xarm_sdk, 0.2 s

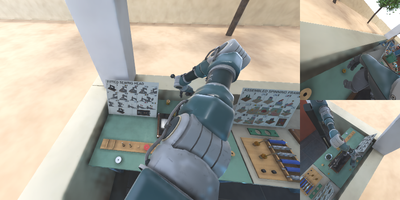R 179 -714 152, 0 -1 -100, -50 -87 2, 38, tips 15 20 124, 23 73 125, 6 73 125, -10 40 66, -21 39 60. Base. Head -57 50. Camera 93 -72 796, 35 -53 -77, -84 -55 0
arm.set_servo_cartesian([178.7, -713.6, 151.8, 179.1, -0.2, -29.9])
arm.set_gripper_position(334)
arm.move_thumb(15.0, 20.4, 124.0)
arm.move_index(23.4, 72.9, 125.4)
arm.move_middle(6.3, 73.3, 125.0)
arm.move_ring(-9.9, 40.0, 65.8)
arm.move_little(-21.5, 39.0, 59.9)
base.move(0.0, 0.0, 0.0)
head.move(-56.7, 50.1)

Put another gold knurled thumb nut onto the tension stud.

arm.set_servo_cartesian([144.7, -738.3, 117.4, 179.8, 0.1, -35.3])
arm.set_gripper_position(337)
arm.move_thumb(15.1, 20.0, 124.0)
arm.move_index(23.3, 72.9, 125.5)
arm.move_middle(6.2, 73.2, 125.0)
arm.move_ring(-9.9, 40.0, 65.9)
arm.move_little(-21.3, 39.1, 59.9)
base.move(0.1, 0.1, 0.0)
